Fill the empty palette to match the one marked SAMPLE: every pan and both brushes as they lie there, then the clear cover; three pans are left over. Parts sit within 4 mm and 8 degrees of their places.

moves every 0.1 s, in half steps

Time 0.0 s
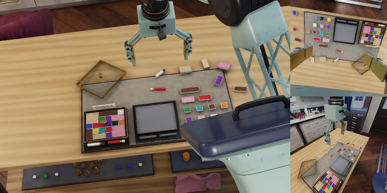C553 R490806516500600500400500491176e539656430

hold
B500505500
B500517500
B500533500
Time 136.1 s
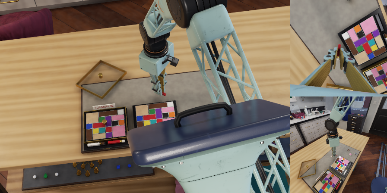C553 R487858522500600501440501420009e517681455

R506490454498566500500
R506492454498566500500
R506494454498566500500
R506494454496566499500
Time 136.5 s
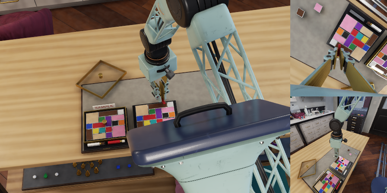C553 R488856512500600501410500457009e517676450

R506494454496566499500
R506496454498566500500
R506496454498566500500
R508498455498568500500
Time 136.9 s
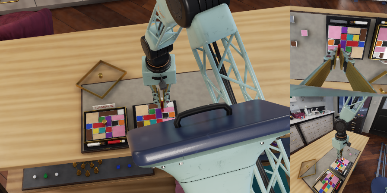C553 R489855503500600501400500503009e517671446

R508502453498568500500
R506500452498566500500
R506500454498566500500
R506502454498566500500
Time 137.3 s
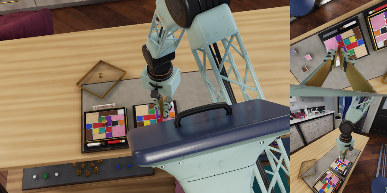C553 R490856494500600501413500550009e516668442

R506504452498566500500
R506504454498566500500
R506506454498566500500
R506508454498566500500
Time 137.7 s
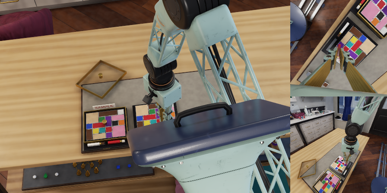C553 R492857484500600501446499584009e515666439

R505510456498566502500
R504514462498562502500
R505516468498556500500
R501514480498538500500
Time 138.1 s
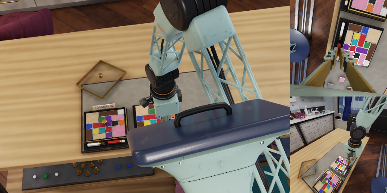C553 R492860477500600500486500599009e514665438

R502510490498520500500
hold
hold
R500500500
R500500500500500500500
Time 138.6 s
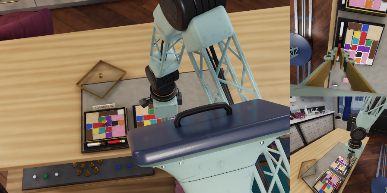C553 R493861476500600500490500600009e513666439

hold
R500500500
R500502500
R500506500
R502510500
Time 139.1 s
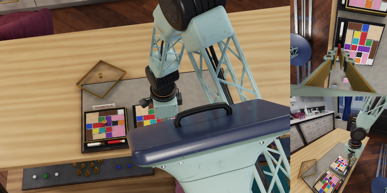C553 R493861476500600500491500600009e513666439

R502512500
R500510500
R500508500
R500506500
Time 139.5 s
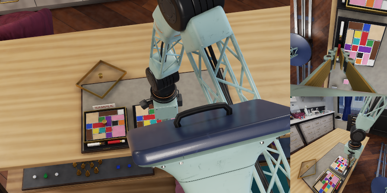C553 R493863476500600500491500600009e513668440

R500504498
R500502498500500500505
hold
hold
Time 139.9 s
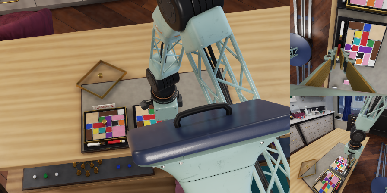C553 R493864476500600500491500600009e512668441

hold
hold
hold
R495488503
R490476511500500500519
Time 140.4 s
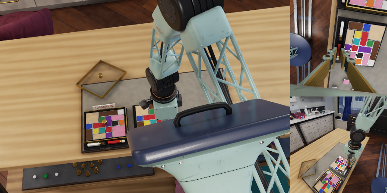C553 R492862476500600500491500600014e513668440

R473468530500496500500
R453472553500488500500
R433478574498480500500
R426482581496474499500
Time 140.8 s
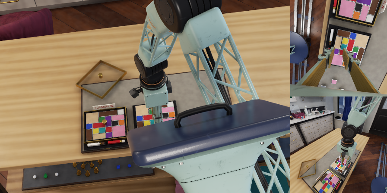C553 R484857485500600499483501599033e511668439

R423486584498472500500
R421490586500472502500
R421492586500472502500
R422494588500472502500
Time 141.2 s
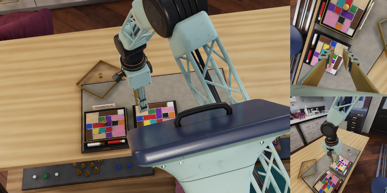C553 R466854505502600496461505592033e504677444

R423496586499472504500
R421496586499470504500
R420500588501470504500
R421500586501472504500
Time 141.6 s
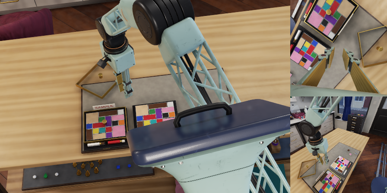C553 R450853523502600493443507582033e497690452

R423502586501472504500
R420504588501472504500
R421508586501472504500
R423510586501472506500
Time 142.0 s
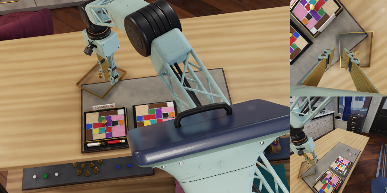C553 R434853540503600491428508569033e490709460

R430516578501472506500
R440516565501476504500
R458520544501484504500
R475520526503492505500
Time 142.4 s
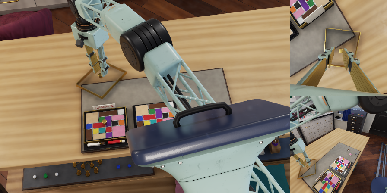C553 R424856551503599490418509557033e483732467

hold
R495504503
hold
hold
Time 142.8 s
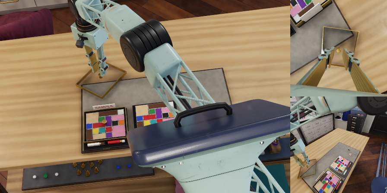C553 R423857552502600491418506557033e483734467

R498512500
R496520499
R496526499
R498522498500498500500
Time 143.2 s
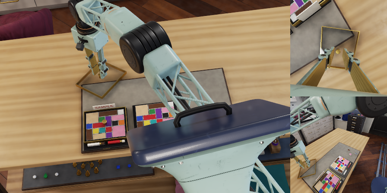C553 R422861552502600491418506557033e483735467

R500518498
R500514498
R500508500
hold
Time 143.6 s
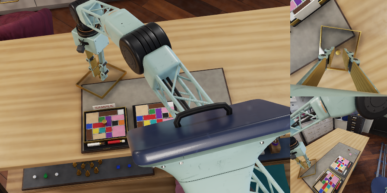C553 R422863552502600491418506556033e482737468

R500502500500500500479
hold
hold
hold
hold
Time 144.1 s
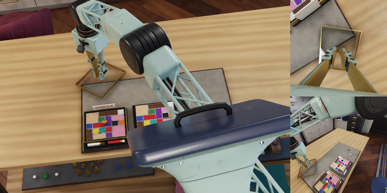C553 R422863552502600491418506556018e482737468

hold
hold
R500500500500500500492
hold
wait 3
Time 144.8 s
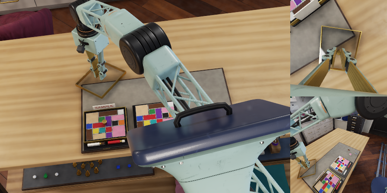C553 R422863552502600491418506556017e482737468

R500486500
R505470497500502500500
R517446485502506500500
R534436469502512498500
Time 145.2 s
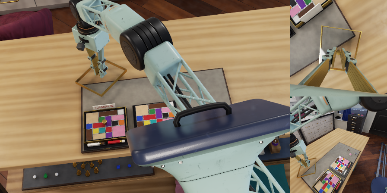C553 R424857550501600492419506559017e484731466

R551436452502520498500
R563448442500526498500
R572460431498530498500
R579468426499532496500
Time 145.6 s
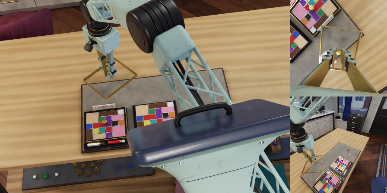C553 R438847537500600495432503573017e491704458

R582478423499532496500
R584484423499532496500
R584490423499532496500
R584494423499532496500
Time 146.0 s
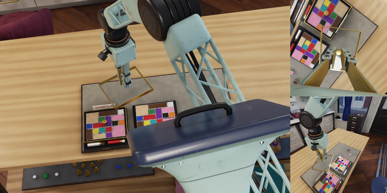C553 R455844522499600498451501587017e501684449

R582502423499532496500
R582510423499534496500
R582516424499534496500
R579524426498532498500
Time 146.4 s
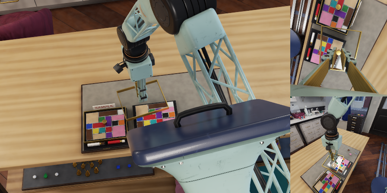C553 R471847506499600500473500596017e509671442

R569534437498530498500
R555542448498528498500
R534540467498520498500
R517532485498510498500
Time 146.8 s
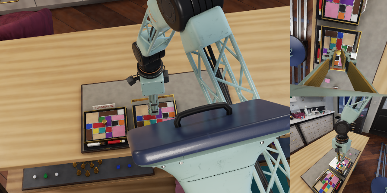C553 R481855496499600501490499599017e512669441

R505516497498504498500
hold
hold
R500500500
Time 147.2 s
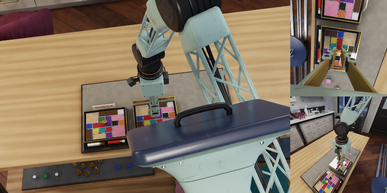C553 R482856496500600500491500600017e512671443

hold
hold
R500506500
R500512498
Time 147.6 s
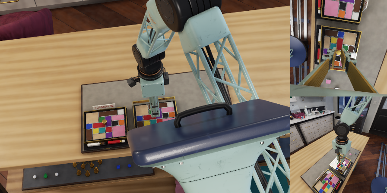C553 R482857496500600500491500600017e512671443

R500516498
R500512498
R500510500
R500508500
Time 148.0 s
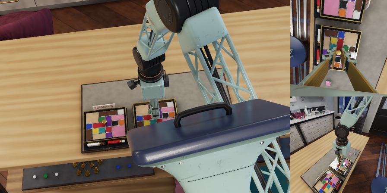C553 R482860496500600500491500600017e511673444

R500506500
R500504500
R500504500
hold
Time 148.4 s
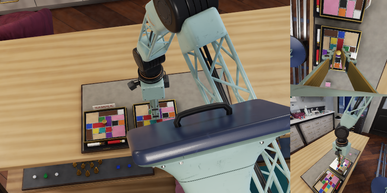C553 R482861496500600500491500600017e510674445

hold
R500502502500500500515
R500502502500500500511
hold
hold
